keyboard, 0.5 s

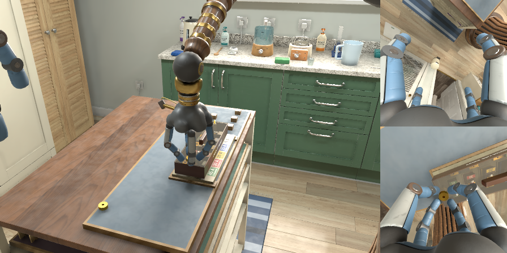R -9 560 874, 0 100 0, 100 0 9, 34, tips 0 -27 179, 27 0 179, 0 27 179, -27 0 179. L -296 154 353, 0 100 0, 49 0 87, 195, tips 0 110 179, 110 0 179, 0 -110 179, -110 0 179. Base. Camera 664, -1 46 89, 100 2 0

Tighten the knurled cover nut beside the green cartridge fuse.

R> r1 q6
